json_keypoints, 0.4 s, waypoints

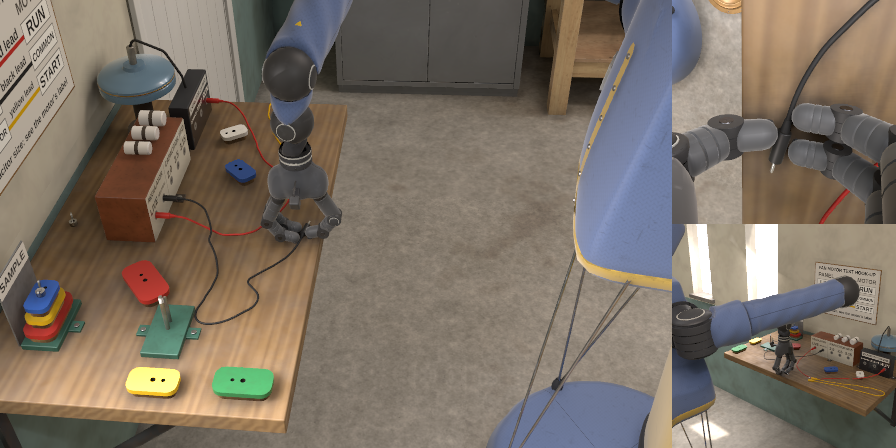R 667 40 2, -1 0 -100, 98 18 -1, 9, tips 0 -17 158, 15 15 160, -15 15 160. Base. Camera 232 1197 1057, 23 -73 -64, -96 -27 -4
{"arm": {"points": [668.1, 40.6, 121.7, 653.0, 37.7, 1.9, 681.4, 42.8, 1.6], "thumb": [0.0, -16.6, 158.3], "index": [15.2, 15.1, 159.5], "middle": [-15.2, 14.5, 159.5]}, "base": [0.0, 0.0, 0.000]}

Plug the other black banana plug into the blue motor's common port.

{"arm": {"points": [668.2, 40.7, 119.6, 654.6, 37.6, -0.3, 679.6, 42.2, -0.5], "thumb": [0.0, -17.1, 158.3], "index": [15.2, 10.0, 159.5], "middle": [-15.2, 13.8, 159.5]}, "base": [-0.1, 0.0, 0.000]}
